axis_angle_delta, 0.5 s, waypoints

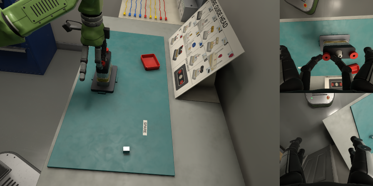R 522 92 190, 0 0 -100, 0 100 0, 126, tips 18 -74 147, 18 74 147, -18 74 147, -18 -74 147. L 322 553 142, 0 1 -100, -41 91 0, 126, tips 18 99 131, 18 -103 129, -18 -18 150, -18 18 149. Base. Camera 662 178 580, -25 59 -77, 86 50 11

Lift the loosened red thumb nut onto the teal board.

right position: 0.0 0.0 0.0
left position: 1.8 -1.0 -0.2; rotation: 0.00 0.00 1.00 69.1; thumb: 0.0 0.0 0.0; index: 0.0 -0.1 -0.1; middle: 0.0 1.2 -0.3; ring: 0.0 -1.2 -0.4
base: 0.0 0.0 0.0
